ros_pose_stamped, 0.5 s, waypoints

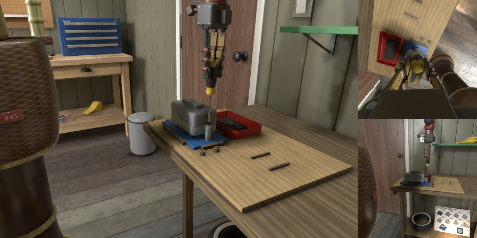R 517 451 249, -1 0 -100, 4 -100 0, 31. Base. Camera 956 -169 377, -63 69 -34, 74 67 0
pose: {position: {x: 0.5170, y: 0.4512, z: 0.2493}, orientation: {x: 1.000, y: 0.020, z: -0.006, w: 0.002}}
gripper: {position: 0.0306}
base: {forward: 0.0000, left: 0.0000, turn_left: 0.000}

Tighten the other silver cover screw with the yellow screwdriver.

pose: {position: {x: 0.5146, y: 0.4486, z: 0.2471}, orientation: {x: 0.999, y: -0.034, z: 0.001, w: -0.003}}
gripper: {position: 0.0216}
base: {forward: 0.0001, left: 0.0000, turn_left: 0.000}
